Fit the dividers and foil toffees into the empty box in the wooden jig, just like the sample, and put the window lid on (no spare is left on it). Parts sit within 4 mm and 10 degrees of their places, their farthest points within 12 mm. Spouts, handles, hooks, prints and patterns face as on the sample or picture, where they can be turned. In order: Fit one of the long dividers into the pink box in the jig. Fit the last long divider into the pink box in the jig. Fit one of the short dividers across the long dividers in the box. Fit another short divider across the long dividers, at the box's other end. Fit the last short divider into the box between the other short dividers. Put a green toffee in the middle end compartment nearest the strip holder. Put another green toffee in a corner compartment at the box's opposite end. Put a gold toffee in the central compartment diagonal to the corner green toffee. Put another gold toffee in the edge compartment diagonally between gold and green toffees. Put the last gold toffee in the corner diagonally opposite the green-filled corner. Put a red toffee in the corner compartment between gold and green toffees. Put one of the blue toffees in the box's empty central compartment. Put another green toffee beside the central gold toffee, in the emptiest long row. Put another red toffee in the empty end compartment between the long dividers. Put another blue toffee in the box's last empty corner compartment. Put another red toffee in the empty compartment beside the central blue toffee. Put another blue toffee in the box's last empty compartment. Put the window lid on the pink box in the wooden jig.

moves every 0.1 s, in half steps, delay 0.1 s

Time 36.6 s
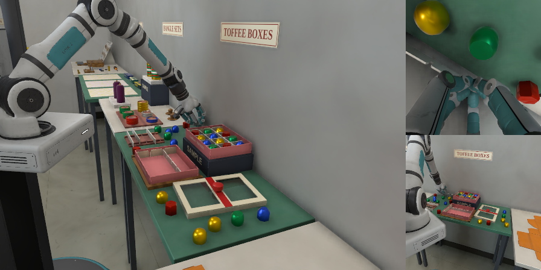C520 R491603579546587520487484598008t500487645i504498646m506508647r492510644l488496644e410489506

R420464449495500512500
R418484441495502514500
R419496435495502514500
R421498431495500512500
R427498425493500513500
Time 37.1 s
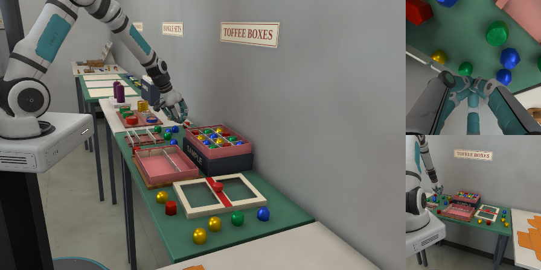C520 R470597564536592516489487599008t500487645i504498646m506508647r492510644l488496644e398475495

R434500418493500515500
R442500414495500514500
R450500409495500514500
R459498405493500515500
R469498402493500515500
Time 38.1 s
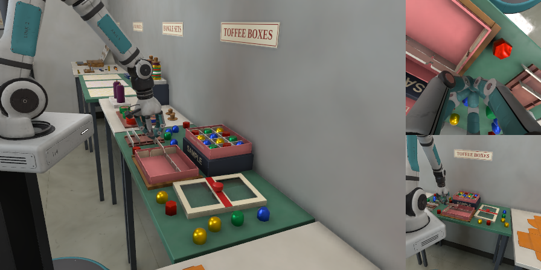C520 R450598513512599506491495599008t500487645i504498646m506508647r492510644l488496644e384463469

R519500398493500513500
R524498406493500513500
R523498420495500510500
R518504445494498506500
R512508469
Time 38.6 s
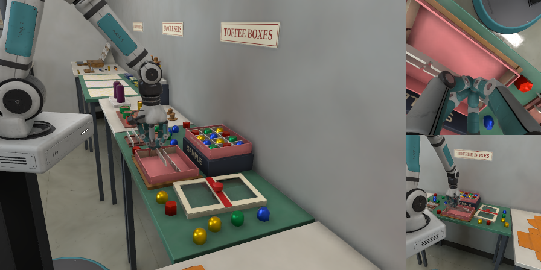C520 R455598489501600502491498600008t500487645i504498646m506508647r492510644l488496644e386463464

R505508486
hold
hold
R498498498500500502500
R498498498501500510500
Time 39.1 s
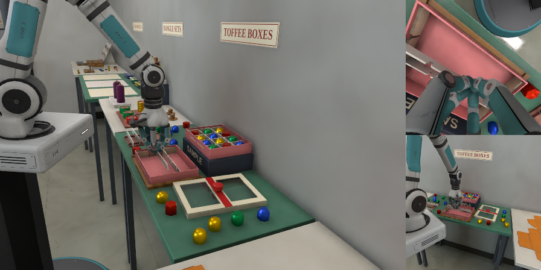C520 R456599487501600500490500600008t500487645i504498646m506508647r492510644l488496644e388463464

R498500496501500518500
R500504496
R500508496500500504500
R498508496
R498506496
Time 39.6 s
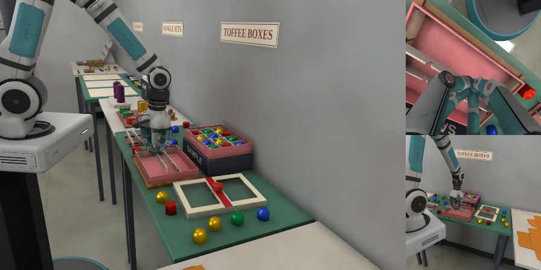C520 R456601486492600501490499599008t500487645i504498646m506508647r492510644l488496644e393465465

R500506496
R500506496
R500508498
R498510498
R498512500498500498500
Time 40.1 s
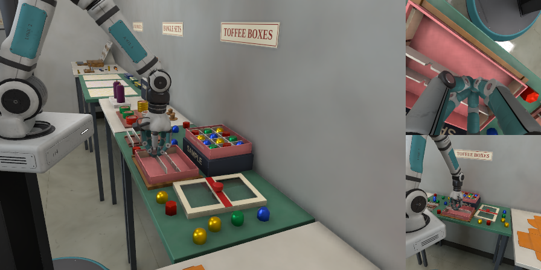C520 R456603486492600501490499599007t500488645i504498645m506508648r492510644l488497644e395465466

R498514500496500496500
R498518500496500498500
R498518498
R500516498
R498514498
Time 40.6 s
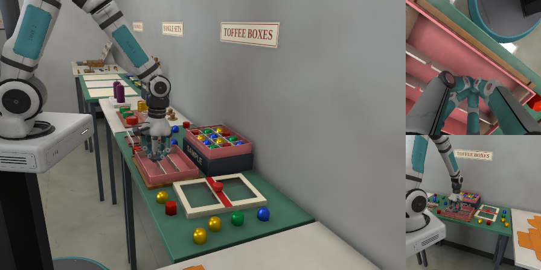C520 R455608486493600498490501599007t500488645i504498645m506508648r492510644l488497644e398467467

R498510498
R498506498t500508496i487505491m489485489l509502495
Rt500504497i494503494m493490492r504495496l506501497
R500498498t500498500i506499499m500500497r500501500l499499501
Rt500493502i514496501m505507499r497505503l494497503
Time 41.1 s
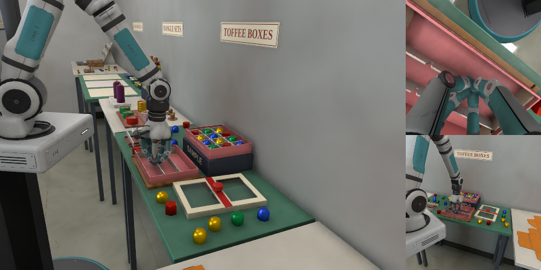C520 R455610486493600498490501599008t500487645i504498645m506508648r492510644l488497644e400468468

Rt500493502i514496502r496506503l493497503
Rm503506500r497506502l493497502
Rr498503501l497499501
hold
Ri501500500l501500500
Rr500499500
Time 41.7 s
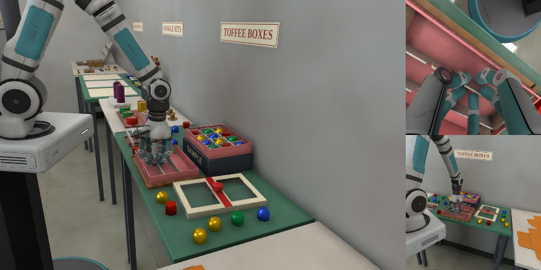C520 R456610486493600498490501599024t500480647i519494647m511516647r488516647l481494647e400468468

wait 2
R498490502
R496478506500502498500
R494458524500506498500
R489444545500512498500
R485444567500518498500
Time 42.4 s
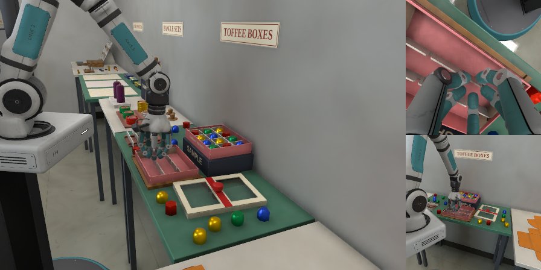C520 R455603490494600498493502600024t500480647i519494647m511516647r488516647l481494647e396466467

R482458585502522498500
R480478594502524498500
R480492596502526498500
R479498598502526498500
R481498598502526498500
